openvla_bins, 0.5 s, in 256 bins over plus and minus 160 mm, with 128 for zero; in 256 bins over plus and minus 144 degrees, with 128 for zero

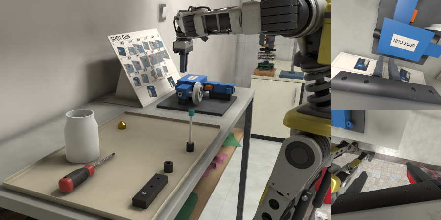R 435 -287 1428, -1 95 31, -4 -31 95, 110. L 76 -174 1402, -1 95 31, -36 28 -89, 15. Base. Camera 391, 1 -95 -31

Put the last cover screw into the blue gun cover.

128 128 128 128 128 128 255 116 147 51 128 100 119 58 128 128 128
